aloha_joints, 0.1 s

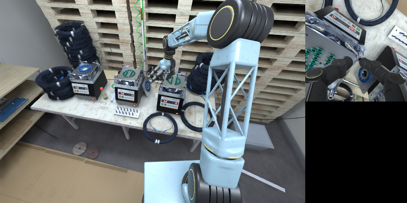R joints 10 36 22 90 -12 57 -89, 775 75 373, -1 4 -100, -24 97 5, 12, tips 0 -19 176, 30 124 157, 0 17 178, -30 125 157. Torso joints 585. Base. Head -2 50. Camera 17 201 988, 65 -2 -76, -4 -100 0
[0.181, 0.620, 0.387, 1.573, -0.209, 0.996, -1.562, 0.08, 0.000, -0.019, 0.176, 0.030, 0.124, 0.157, 0.000, 0.017, 0.178, -0.030, 0.125, 0.157, 0.585, 0.000, 0.000, 0.000, -0.036, 0.865]

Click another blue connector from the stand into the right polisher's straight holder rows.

[0.136, 0.570, 0.401, 1.668, -0.201, 0.959, -1.500, 0.08, 0.000, -0.019, 0.176, 0.030, 0.124, 0.157, 0.000, 0.016, 0.178, -0.030, 0.125, 0.157, 0.585, 0.000, 0.000, 0.000, -0.036, 0.865]
